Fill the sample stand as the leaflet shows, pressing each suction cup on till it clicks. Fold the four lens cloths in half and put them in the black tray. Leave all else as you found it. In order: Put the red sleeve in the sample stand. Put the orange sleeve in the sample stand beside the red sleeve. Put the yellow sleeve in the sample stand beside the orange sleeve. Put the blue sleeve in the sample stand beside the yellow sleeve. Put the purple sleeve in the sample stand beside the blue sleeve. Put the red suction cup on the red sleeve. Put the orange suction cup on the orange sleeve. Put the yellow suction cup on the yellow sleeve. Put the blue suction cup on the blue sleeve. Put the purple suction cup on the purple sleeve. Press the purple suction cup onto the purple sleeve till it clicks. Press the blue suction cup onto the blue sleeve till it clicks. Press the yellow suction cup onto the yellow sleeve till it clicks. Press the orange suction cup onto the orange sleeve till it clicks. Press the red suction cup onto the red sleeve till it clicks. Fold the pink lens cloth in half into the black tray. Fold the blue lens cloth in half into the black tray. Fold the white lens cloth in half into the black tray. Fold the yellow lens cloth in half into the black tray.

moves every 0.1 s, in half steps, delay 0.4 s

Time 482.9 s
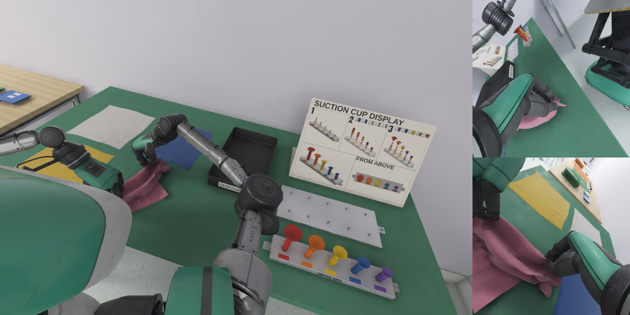C542 R439643394499600500404499529001t514535625i521551626m504552627r487547622l472549609e524604333 L423641350500600500405500530000t514461625i522448626m504448626r487453622l472451609e336593309

R511510496 L494502502
R509508497 L496502501
R506506498
hold
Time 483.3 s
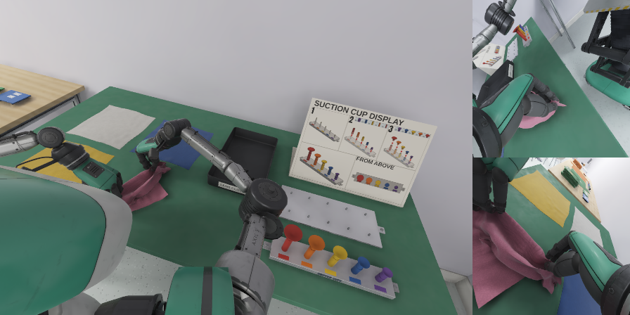C542 R441645394498600501405497530001t514535625i521551626m504552627r487547622l472549609e527606332 L422642350500600500405500530000t514461625i522448626m504448626r487453622l472451609e335594308

hold
hold
hold
hold
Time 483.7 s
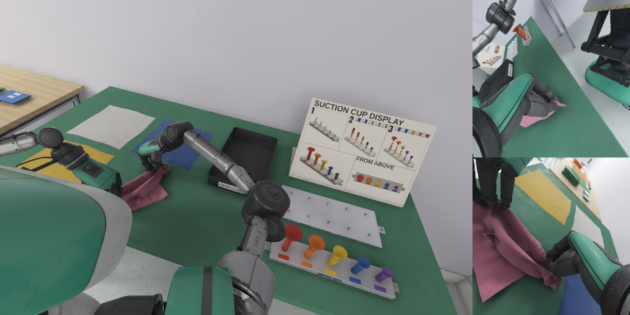C542 R443647393497600501405497530001t514535625i521551626m504552627r487547622l472549609e528607331 L421642350500600500405500530000t514461625i522448626m504448626r487453622l472451609e335594308

hold
hold
hold
hold
L499498498
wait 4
L489498504
L478496510
L472494512500498500500
L476494511
R502500499 L486496507
hold
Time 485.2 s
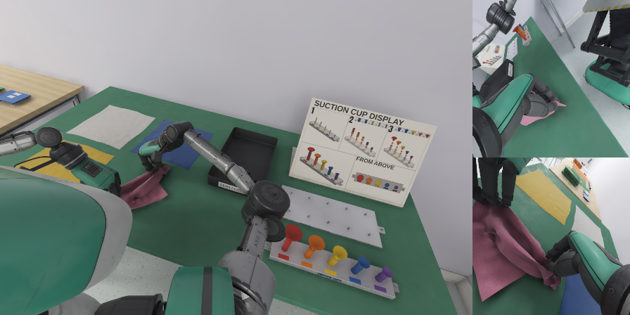C542 R443647393497600501405497530001t514535625i521551626m504552627r487547622l472549609e528607331 L420642351500600500405500530000t514461625i522448626m504448626r487453622l472451609e335594308

L500500500501500502500
L499500498
hold
hold
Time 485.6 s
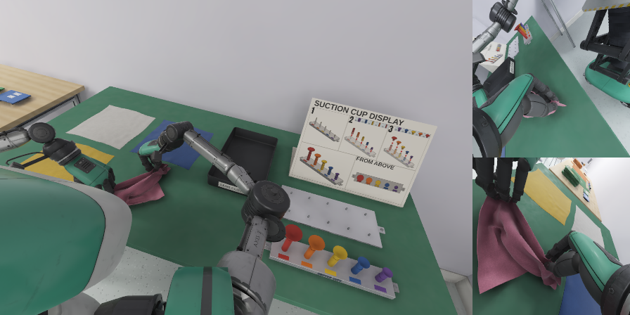C542 R443647393498600501405497530001t514535625i521551626m504552627r487547622l472549609e528607331 L416641353500600500404500529000t514461625i522448626m504448626r487453622l472451609e333594306

hold
R500502500
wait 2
Rt502515495i499494498m500497497r500505500l499505501
Rt501502498i500505499m500506498r499515502l499511501
Rt501494499i500513500m500512498r500515501l500516500
R499498498t500491500i500515500m501512499r501509499l501514499
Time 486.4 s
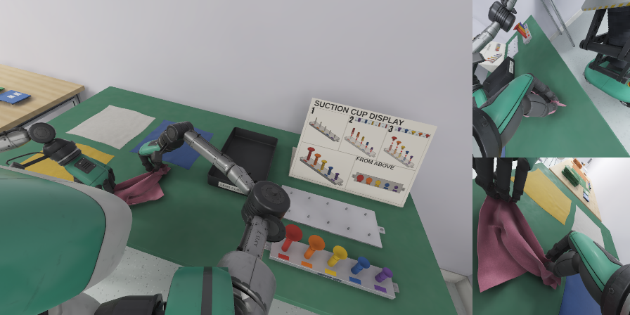C542 R443647393498600501405497530001t514535625i521551626m504552627r487547622l472549609e528607331 L416641353500600500404500529000t514461625i522448626m504448626r487453622l472451609e333594306

Ri500510499r501507498l501508499
Ri500503499m500503500l501504500
Rt500499500i500499500m500500501r500503500
hold
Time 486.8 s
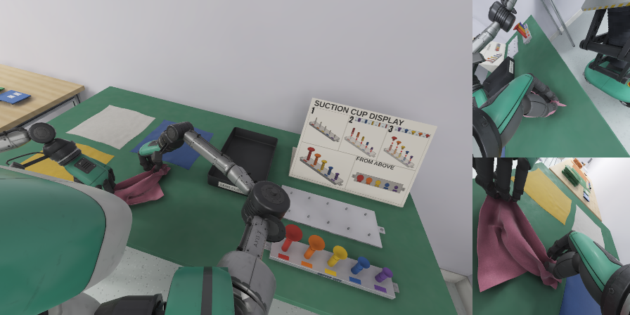C542 R443647393498600500405498530012t515534624i521560626m504561625r487561623l472562610e528607331 L416641353500600500404500529000t514461625i522448626m504448626r487453622l472451609e333594306

R500500500
R500502500
R500504500
R500504500
R500504500
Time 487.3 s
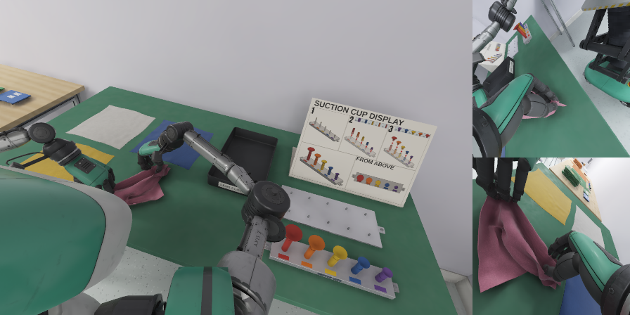C542 R443647393498600501405498530022t515528624i521565626m504566626r487566621l473568610e528607331 L416641353500600500404500529000t514461625i522448626m504448626r487453622l472451609e333594306

R500504500
R500506500
hold
R496504499
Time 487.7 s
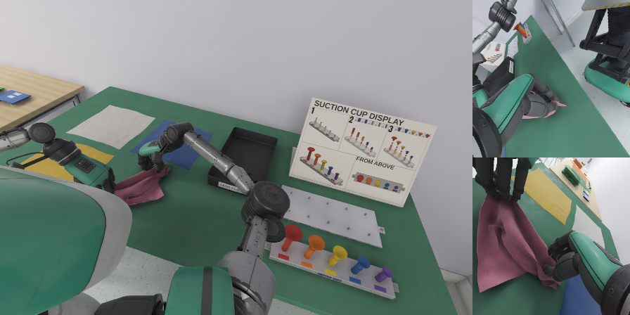C542 R443648393498600501405497530022t515528624i521565626m504565626r487566621l473568610e528607331 L416641353500600500404500529000t514461625i522448626m504448626r487453622l472451609e333594306

R490504501
R486504503
R484504503
R485504505
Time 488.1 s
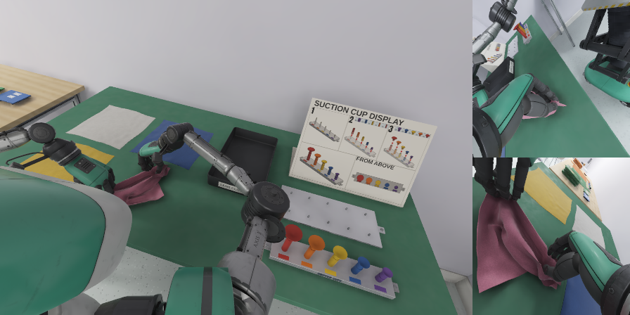C542 R443648393498600501405497530022t515528624i521565626m504565626r487566621l473568610e528607331 L416641353500600500404499529000t514461625i522448626m504448626r487453622l472451609e333594306

R485504505t500504500
R484504503
R484504503t501506500
R485504505t501507499
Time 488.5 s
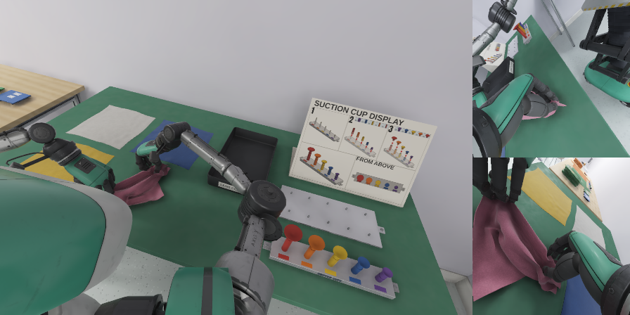C542 R440648394498600500405498530025t515525625i521565626m504565626r487566621l473568610e526607332 L416641353500600500404499529000t514461625i522448626m504448626r487453622l472451609e333594306

R485504505t501508499
R484504503t501509498
R482504504
R482504504t501508498
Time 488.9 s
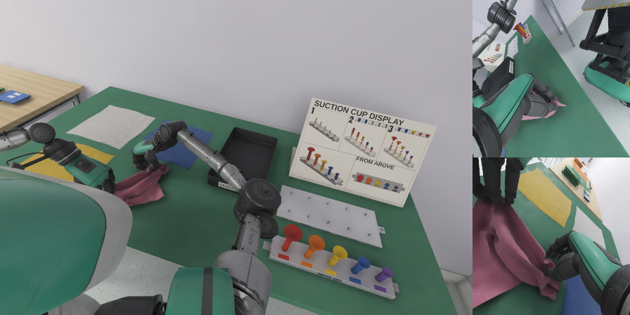C542 R438648395498600500405498530027t514524626i521565626m504565626r487566621l473568610e523607333 L416641353500600500404499529000t514461625i522448626m504448626r487453622l472451609e333594306

R484502503
R487502505
R485502505t500503499
R484502503t500502500
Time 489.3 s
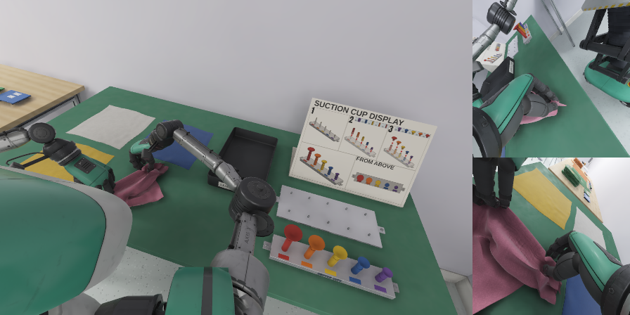C542 R435648396498600500405498530021t515529624i521565626m504565626r487566621l473568610e521607334 L416641353500600500404499529000t514461625i522448626m504448626r487453622l472451609e333594306

R484502503t500501500
R484504503t500501500
R484504503t500502499
R485504505
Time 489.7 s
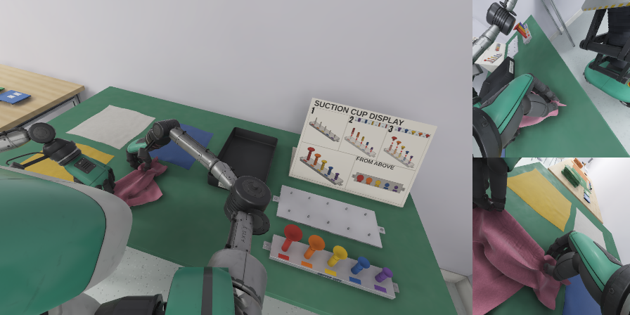C542 R432648396498600500405498530019t515531624i521565626m504565626r487566621l473568610e518607334 L416641353500600500404499529000t514461625i522448626m504448626r487453622l472451609e333594306

R485504505
R484504503
R484504503
Rt500506499
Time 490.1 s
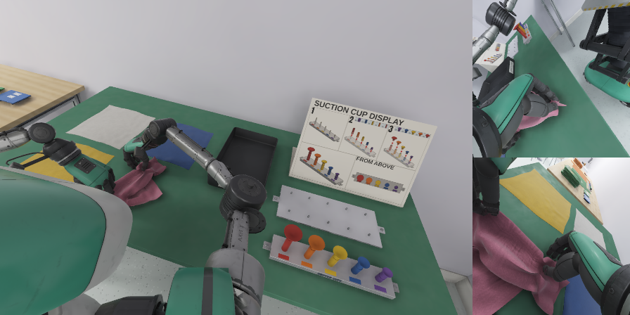C542 R429648397498600501405498530023t515527625i521565626m504565626r487566621l473568610e515607335 L416641353500600500404499529000t514461625i522448626m504448626r487453622l472451609e333594306

hold
R498502501t501506499
Rt501506499
hold
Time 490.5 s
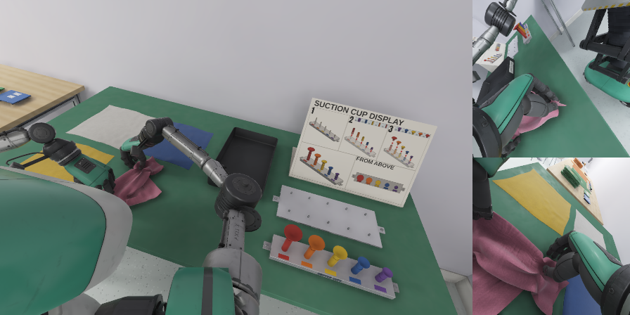C542 R427648398498600501405498530024t515527624i521565626m504565626r487566621l473568610e512607335 L416641353500600500404499529000t514461625i522448626m504448626r487453622l472451609e333594306

hold
R500498500t501503500i500501500m500501500r500501500l500501500
R500494500t501502500
R500484500t501501500
